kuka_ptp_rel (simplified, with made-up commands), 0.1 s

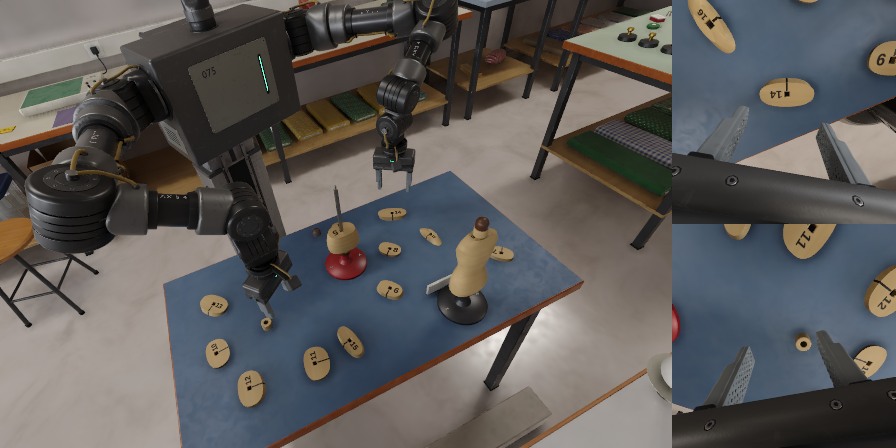R joints 97 32 -120 109 -63 -2 -34, 480 -239 122, 0 1 -100, 34 -94 -1, 67. L joints 100 32 -125 120 -60 -7 -67, 431 241 122, 0 0 -100, -87 -50 0, 73. Torso joints 762. Base. Camera 950 -408 809, -56 44 -71, 70 71 -11

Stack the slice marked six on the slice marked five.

R: PTP_REL {A1 -0.08, A2 -0.07, A3 -0.02, A4 -0.35, A5 0.05, A6 0.15, A7 -0.25}
L: PTP_REL {A1 -0.07, A2 -0.06, A3 0.00, A4 -0.32, A5 0.04, A6 0.17, A7 -0.22}
SET_base({forward 2.3, left 0.0, turn_left 0.00})
